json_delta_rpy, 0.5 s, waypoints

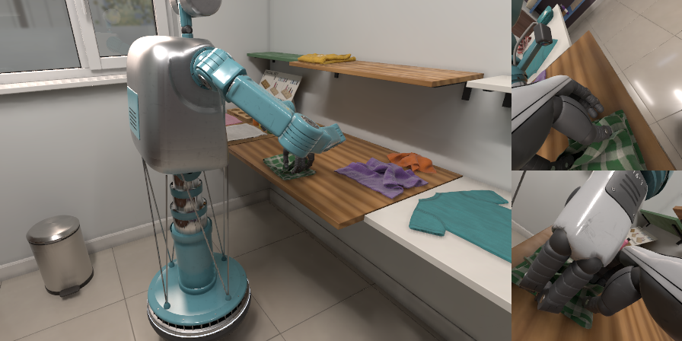R 439 -185 822, 5 28 -96, 17 94 29, 27, tips 15 26 124, 21 68 125, 4 68 125. L 357 -199 823, -4 20 -98, -17 96 20, 26, tips 15 -26 124, 21 -67 125, 5 -68 125. Base. Camera -309 -1121 1328, 44 80 -41, 87 -49 -2

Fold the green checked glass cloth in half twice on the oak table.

{"right": {"position": {"x": 2.9, "y": -44.2, "z": 17.8}, "rotation": {"roll": -10.3, "pitch": 1.8, "yaw": -0.2}, "thumb": {"thumb_x": 0.2, "thumb_y": -0.3, "thumb_z": 0.2}, "index": {"index_x": 0.1, "index_y": 0.1, "index_z": -0.1}, "middle": {"middle_x": -0.2, "middle_y": 0.4, "middle_z": -0.1}}, "left": {"position": {"x": 2.1, "y": -32.6, "z": 18.3}, "rotation": {"roll": -12.8, "pitch": -2.3, "yaw": 0.3}, "grip": 0.28, "thumb": {"thumb_x": 0.0, "thumb_y": 0.7, "thumb_z": 0.3}, "index": {"index_x": 0.0, "index_y": 0.3, "index_z": 0.0}, "middle": {"middle_x": 0.1, "middle_y": 0.3, "middle_z": -0.4}}}
